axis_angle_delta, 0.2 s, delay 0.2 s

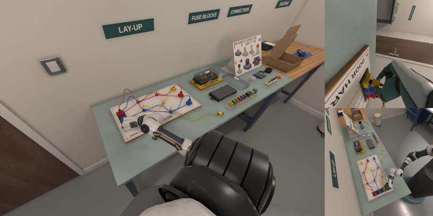R 507 -319 58, 81 -26 -53, 33 94 4, 6, tips 14 32 123, 16 60 125, 6 45 62, -10 43 55, -22 42 50. Base. Head -52 45. Camera 40 -68 680, 43 -55 -72, -79 -62 0

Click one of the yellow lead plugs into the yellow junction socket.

position: -0.1 0.0 -0.5; rotation: 0.09 0.17 -0.98 1.5; gripper: 0.0; thumb: 0.8 2.7 -1.1; index: 0.6 -2.8 -1.3; middle: 0.0 0.0 0.0; ring: 0.0 0.0 0.0; little: 0.0 0.0 0.0
base: 0.0 0.0 0.0
head: 0.2 0.0
